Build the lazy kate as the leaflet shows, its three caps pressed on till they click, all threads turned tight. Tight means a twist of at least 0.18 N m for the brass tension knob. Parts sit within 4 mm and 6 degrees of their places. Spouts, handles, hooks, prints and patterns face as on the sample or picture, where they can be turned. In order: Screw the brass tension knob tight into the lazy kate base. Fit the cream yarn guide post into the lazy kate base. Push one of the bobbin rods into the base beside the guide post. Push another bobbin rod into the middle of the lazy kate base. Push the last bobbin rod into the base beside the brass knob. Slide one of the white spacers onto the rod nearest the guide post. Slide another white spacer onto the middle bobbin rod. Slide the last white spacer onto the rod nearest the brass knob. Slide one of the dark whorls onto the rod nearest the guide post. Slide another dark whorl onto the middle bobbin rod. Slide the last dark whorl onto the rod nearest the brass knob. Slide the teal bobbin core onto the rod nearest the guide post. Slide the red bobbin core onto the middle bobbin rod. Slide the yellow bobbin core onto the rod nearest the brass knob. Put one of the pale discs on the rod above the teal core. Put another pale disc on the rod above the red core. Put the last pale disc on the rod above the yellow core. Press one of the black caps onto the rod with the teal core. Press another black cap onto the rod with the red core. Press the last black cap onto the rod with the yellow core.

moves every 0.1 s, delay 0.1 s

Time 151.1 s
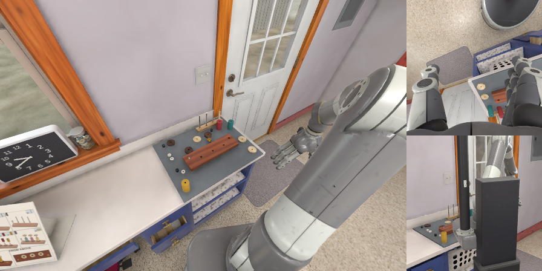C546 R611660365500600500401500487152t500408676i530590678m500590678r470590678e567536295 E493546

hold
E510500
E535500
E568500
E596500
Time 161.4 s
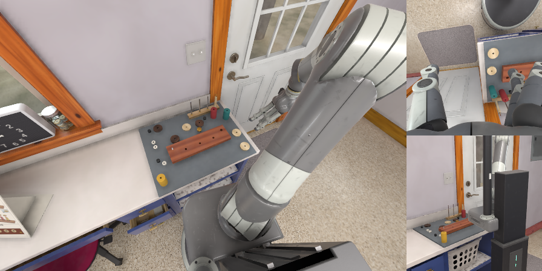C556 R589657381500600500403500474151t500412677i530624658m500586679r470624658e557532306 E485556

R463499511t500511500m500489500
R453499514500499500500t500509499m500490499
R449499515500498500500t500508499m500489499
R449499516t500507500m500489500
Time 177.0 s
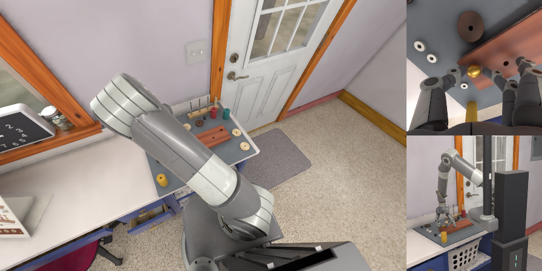C556 R454704369500600500600500503035t500470676i530606671m500528678r470606671e465558308 E485556

R500499500500449500500i500514490r500515489
R500499500500449500500i500513490r500511491
R500500500500449500500i500511491
R500500500500449500500
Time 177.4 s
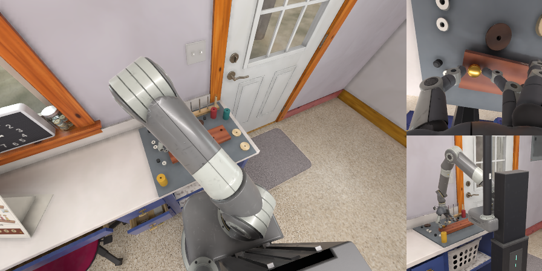C556 R454704369500600500560499580035t500469676i530622659m500528678r470623658e473554315 E485556

R500499500499449500500r500502498
R501500500499450500500
R501500500500450500500
R500500500500450500500
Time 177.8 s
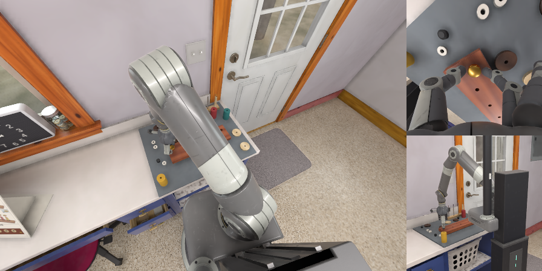C556 R454704369501600500495500600035t500469676i530624657m500528678r470624657e481553321 E485556

R500500500499449500500
R500500500499449500500
R500500500500450501500
R501500500500449501500
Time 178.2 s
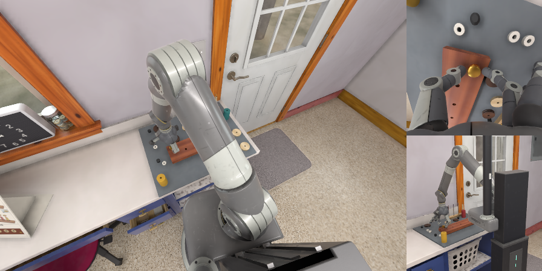C556 R454704369500600500419500559035t500469676i530624657m500528678r470625657e488552327 E485556

R501500500500449500500
R500500500500450500500
R500500500500450500500
R501500500500449500500
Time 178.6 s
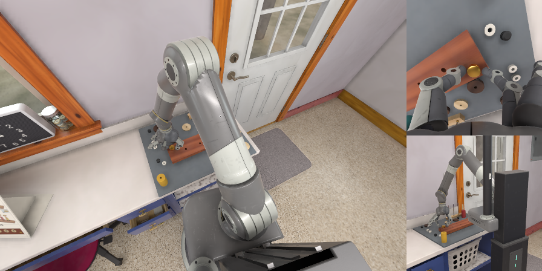C556 R454704369500600500400500494035t500469676i530624657m500528678r470625657e496553333 E485556

R500500500500449500500
R500500500500450500500
R500500500500450500500
R500500500500449500500
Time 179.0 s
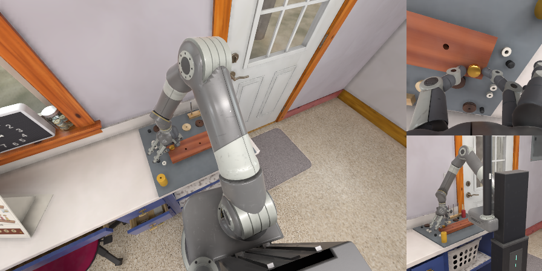C556 R454704369500600500434500425035t500469676i530624657m500528678r470625657e503555338 E485556

R500500500500449500500
R500500500500450500500
R500500500500453500500t500505499m500496500
R500500500500468500500t500506499m500495500
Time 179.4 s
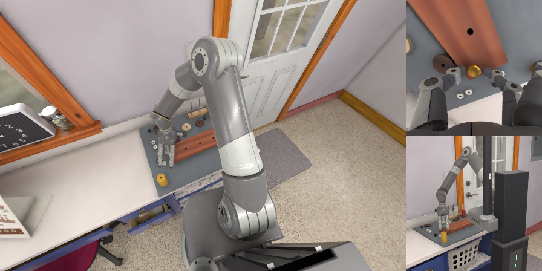C556 R454704369500600500511500401032t500471676i530624657m500527678r470625657e510557343 E485556

R500500500500486500500t500506500
R500500500500496500500t500502499m500498499
Rt500503499i500497503m500494498r500496503
Rt500506498i500493506m500489496r500493506
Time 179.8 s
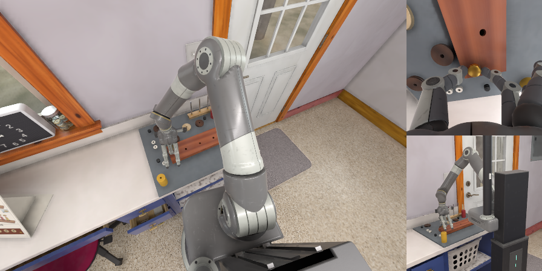C556 R454704369500600500518500402028t500473676i530624657m500525678r470624657e511558343 E485556

Rr500493506
R500500500500504500500t500507498i500492506m500488497r500492506
R500499500500522500500i500492506r500492506e490495493
R500499500500541500500t500507498i500492506r500492506
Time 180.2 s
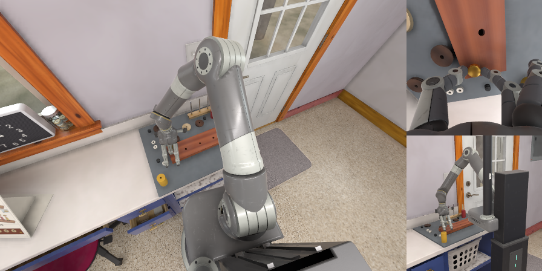C556 R454704369500600500504500400026t500474676i530615665m500524678r470615665e509557342 E485556

R500500500500550500500i500492505r500492505
R500500500500552500500i500492505r500492505
R500500500500551500500i500492505r500492505
R500500500500551500500i500492505r500492505
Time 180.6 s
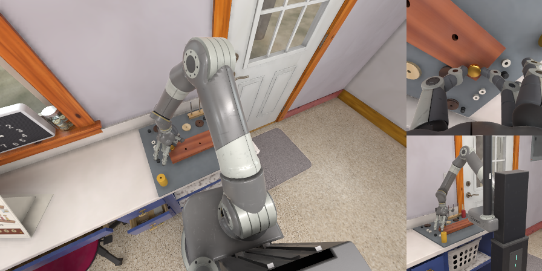C556 R454704369500600500425500434026t500474676i530605672m500523678r470605671e502554337 E485556

R500500500500551500500i500493504r500492504
R500500499500550500500i500496502r500493503
R500500499500551500500
R500500500500551500500i500498501r500496502
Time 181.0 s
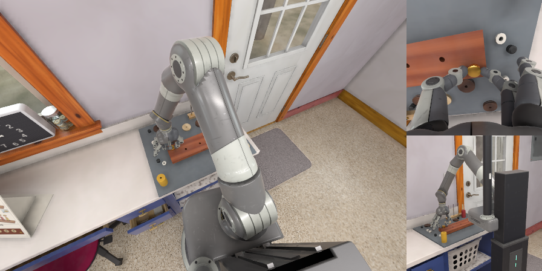C556 R454704369500600500400500497026t500474676i530599675m500523678r470597675e495553332 E485556

R500500500500551500500
R500500499500551500500
R500500499500551500500
R500500500499550500500
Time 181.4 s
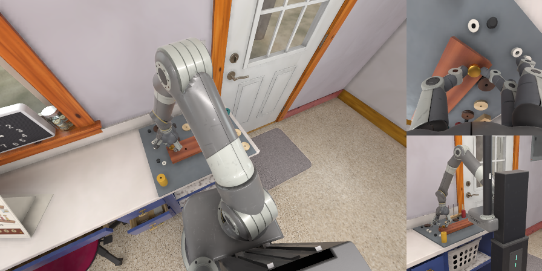C556 R454704369500600500434500575026t500474676i530598675m500523678r470594676e488552327 E485556

R500500500499550500500
R500500499500551500500
R500500499500551500500
R500500500500551500500
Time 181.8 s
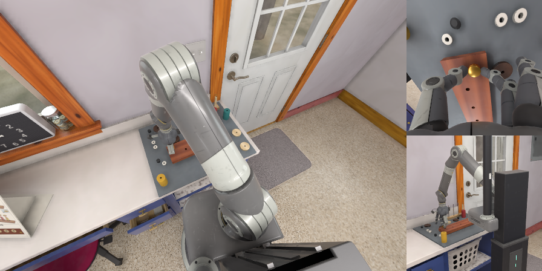C556 R455704369500600500497500600026t500474676i530598675m500524678r470594676e482553322 E485556

R500500500500551500500
R499500500500551499500
R499500500500551499500
R500500500500551500500
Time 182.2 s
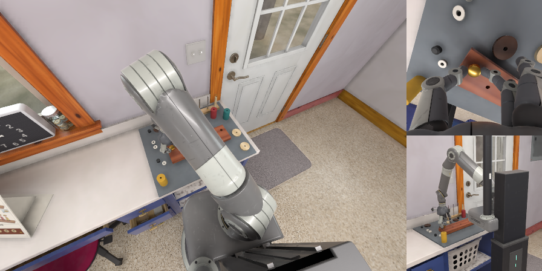C556 R454705369500600500570500572026t500474676i530598675m500524678r470594676e474555316 E485556

R500500500501550500500
R500500500500551500500
R500500500500551500500
R500500500500551500500
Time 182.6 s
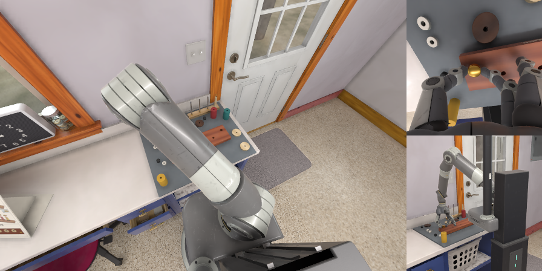C556 R454705369500600500600500501026t500474676i530598675m500524678r470594677e466558309 E485556

R500500500500551500500
R500500500500547500500t500505498i500499500m500492497
R500500500500531500500t500502499m500497499
Rt500499500i500501500m500501500
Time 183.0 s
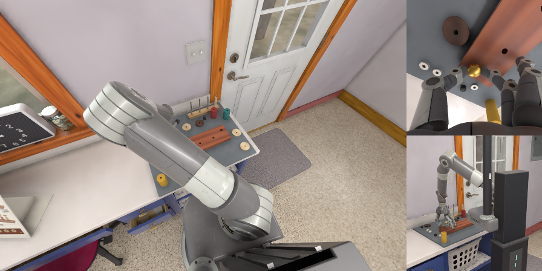C556 R454705369499600500580500439027t500474676i530597676m500524678r470594677e459562303 E485556

R501500500500483499500t500498500i500501500m500502500
R502500500500459499500t500496500m500503500
R501500500500449500500t500497500
R501500500500448501500
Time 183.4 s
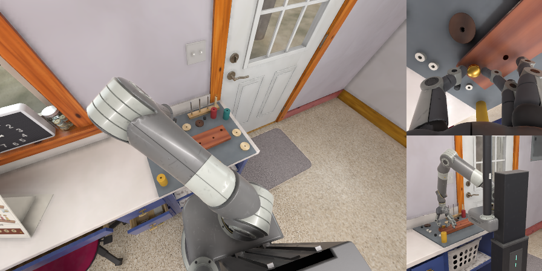C556 R455705369500600500600500494033t500470676i530598675m500527678r470594677e464559307 E485556

R500500500500449501500i500507496m500501500r500509496
R500500500500449500500i500514491r500519490
R500499500500449500500i500519487r500520489
R500499500500449500500i500519487r500516490
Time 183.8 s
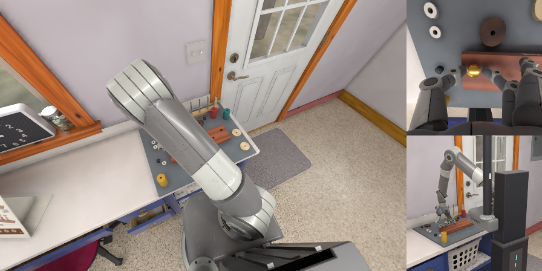C556 R455705369500600500580500559034t500470676i530609668m500528678r470610669e472555314 E485556

R500500500500450500500i500514490r500510492
R500500500500450500500i500508493r500506495
R501500500499449500500i500503497r500505496
R501500500499449500500i500502498r500504496
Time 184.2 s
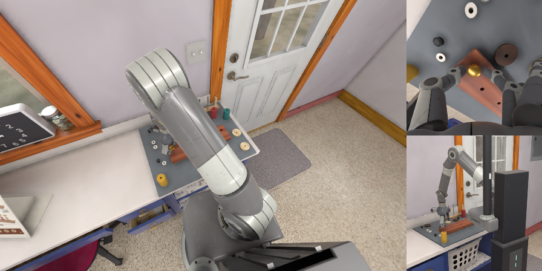C556 R455705369500600500504500600034t500470676i530623658m500528678r470618663e480553321 E485556

R500500500500450500500r500505496
R500500499500450500500i500501499r500506495
R500500499500449500500
R501500501500449500500
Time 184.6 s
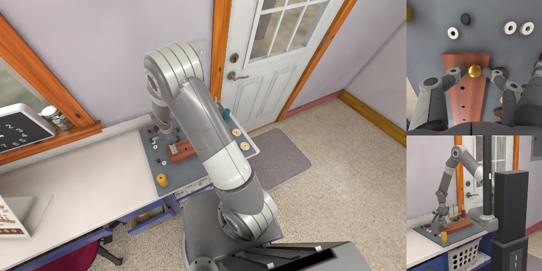C556 R455705369500600500440500580034t500470676i530624657m500528678r470624658e487552326 E485556

R500500501499449500500
R500500500499450500500
R500500500500450500500
R501499499500449500500
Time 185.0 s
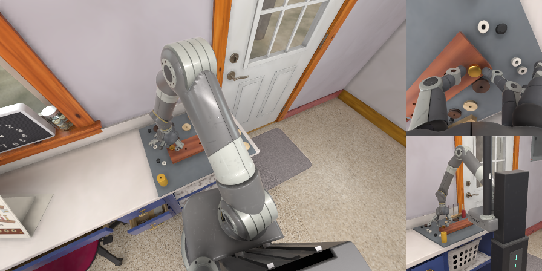C556 R455705369500600500401500514034t500470676i530624657m500528678r470624658e494553332 E485556

R501499499500449500500
R500500500500450500500e513503510
R500501501500450500500
R500500500500450500500
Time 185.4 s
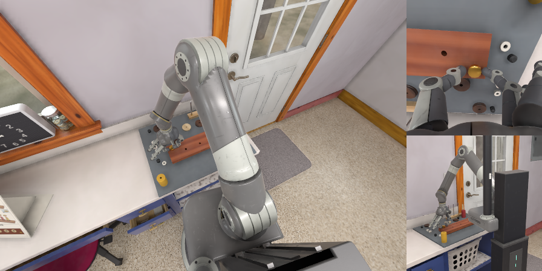C556 R455705369500600500421500439034t500470676i530625657m500528678r470624658e501554337 E485556

R500500500500449500500
R500500500500449500500
R500500500500449500500
R500500500500452500500t500504500m500495500
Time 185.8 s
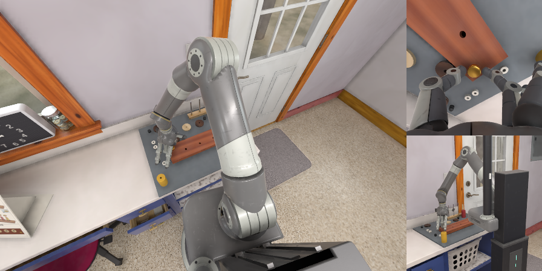C556 R455705369500600500497500400034t500470676i530625657m500528678r470624658e508557341 E485556

R500500500500468500500t500505500
R500500500500486500500m500495500
Rt500501500m500498499
R500500500t500503499i500497502m500494498r500499500
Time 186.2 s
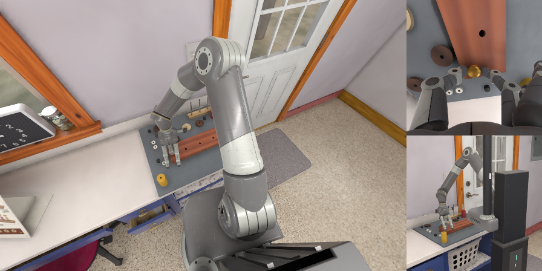C556 R455705369500600501519501402028t500473676i530625657m500524678r470624658e510558343 E485556

Rt500505498i500493506m500490496r500496504
Rt500507498i500493506m500488496r500492507
R500500500500503500500t500507498i500492506m500488496r500492506
R500500500500522500500i500492506r500492506
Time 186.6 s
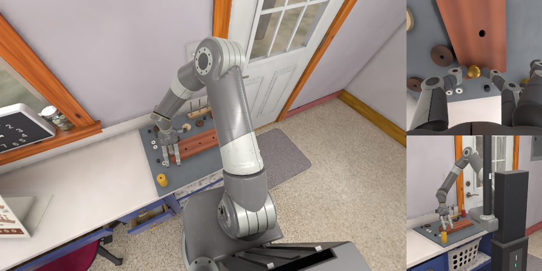C556 R455705369500600500516500401026t500474675i530617663m500523678r470616664e510558343 E485556

R500500500500542500500i500492506r500493505
R500500500500550500500i500492505r500492505
R500499500500551500500i500492505
R500500501500551500500i500492505r500494503
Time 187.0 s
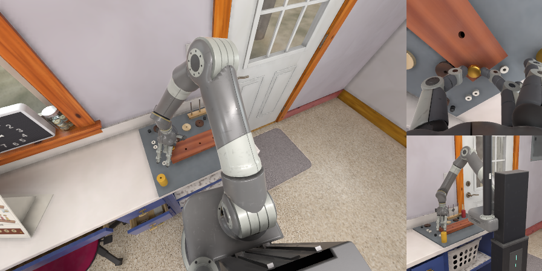C556 R455705369500600500448500415026t500474675i530608669m500523678r470607671e504555339 E485556

R500500501500551500500i500492505r500494503
R501499501500551500500i500492504r500494503e483495487
R501500501500551500500i500492504r500493503
R501500500500551500500
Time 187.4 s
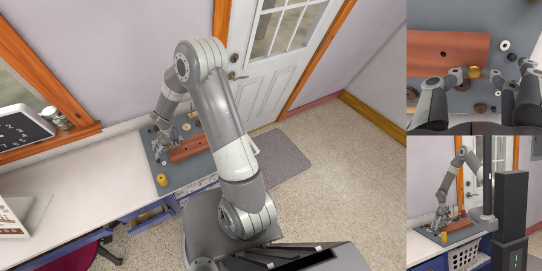C556 R455705369500600500401500487026t500474675i530598675m500524678r470599674e497553334 E485556

R501500500500551500500i500496502r500495502
R501500501500551500500
R501500501500551500500
R501500500500551500500
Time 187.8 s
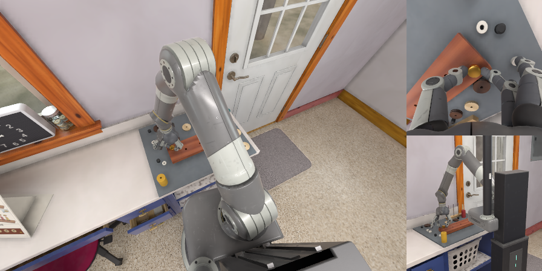C556 R454705369500600500421500561026t500474675i530595676m500523678r470596676e490553329 E485556

R502500500500551500500
R502500500500551500500
R502500500500551500500
R502500500500551500500
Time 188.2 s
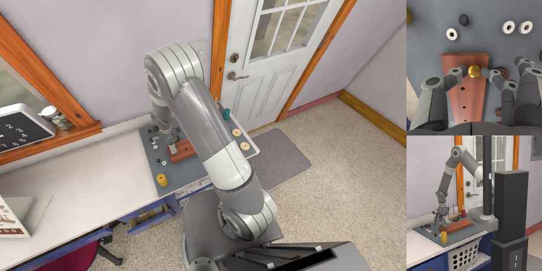C556 R454705369500600500478500598026t500474675i530595676m500523678r470595676e484553324 E485556

R502500500500551499500
R502500500500551499500
R502500499500551500500
R502500499500551500500
